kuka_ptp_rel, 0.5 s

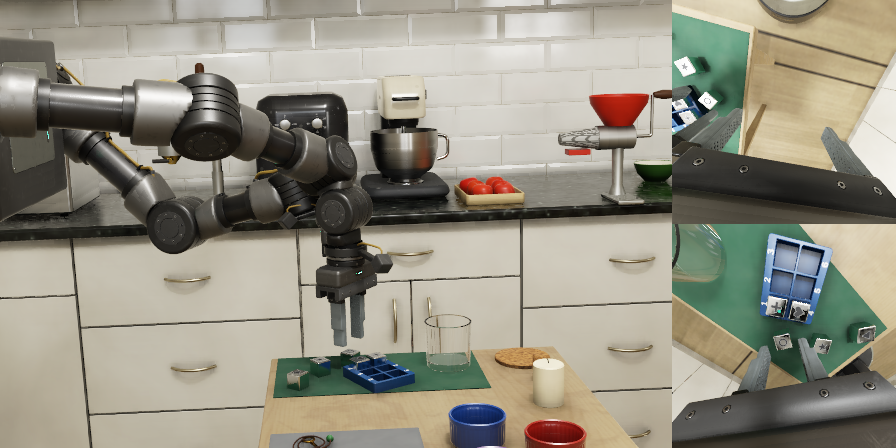R joints 86 -10 -129 41 -60 25 6, 634 -53 55, 0 0 -100, -59 -81 0, 40. L joints 41 -13 -11 70 -5 -113 21, 619 84 95, 0 0 -100, 0 100 0, 110. Torso joints 785. Camera 598 -1442 496, 2 98 -18, 100 -2 -4

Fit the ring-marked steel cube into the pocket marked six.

R: PTP_REL {A1 -2.57, A2 -1.87, A3 -2.64, A4 -4.98, A5 1.38, A6 2.06, A7 -1.14}
L: PTP_REL {A1 0.02, A2 0.00, A3 0.02, A4 -0.05, A5 0.00, A6 0.03, A7 -0.01}
